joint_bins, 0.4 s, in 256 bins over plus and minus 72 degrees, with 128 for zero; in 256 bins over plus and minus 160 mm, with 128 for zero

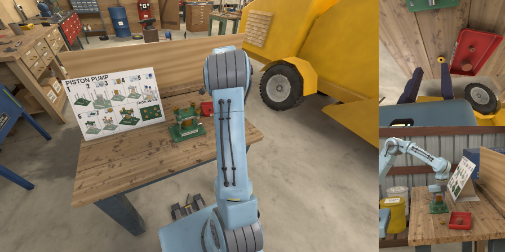R joints 10 31 -23 86 -9 78 26, 553 -226 131, 0 0 -100, 99 12 0, 38. Torso joints 380. Base. Camera 16 153 573, 67 -28 -69, -38 -92 0

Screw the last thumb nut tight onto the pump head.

146 133 147 128 123 118 60 138 128 128 128 128
